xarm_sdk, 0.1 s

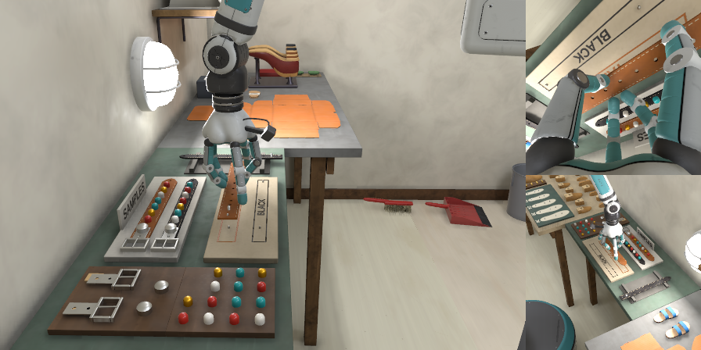R 564 84 68, 0 0 -100, 91 42 0, 25, tips 0 -22 147, 90 -29 145, 11 16 147, -11 16 147, -89 -29 145. Base. Camera 134 798 437, 41 -82 -40, -90 -44 -1
arm.set_servo_cartesian([564.5, 84.3, 67.7, -179.9, 0.1, 115.0])
arm.set_gripper_position(133)
arm.move_thumb(0.0, -22.0, 146.9)
arm.move_index(89.6, -29.0, 144.7)
arm.move_middle(10.6, 16.4, 146.7)
arm.move_ring(-10.7, 16.3, 146.7)
arm.move_little(-89.0, -29.2, 144.7)
base.move(0.0, 0.0, 0.0)

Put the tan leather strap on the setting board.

arm.set_servo_cartesian([567.5, 85.2, 44.7, -179.9, 0.1, 115.0])
arm.set_gripper_position(54)
arm.move_thumb(0.0, -7.1, 139.2)
arm.move_index(89.5, -29.0, 144.8)
arm.move_middle(3.8, 5.5, 139.8)
arm.move_ring(-4.2, 5.4, 140.0)
arm.move_little(-88.6, -29.2, 144.9)
base.move(-0.1, -0.2, 0.0)
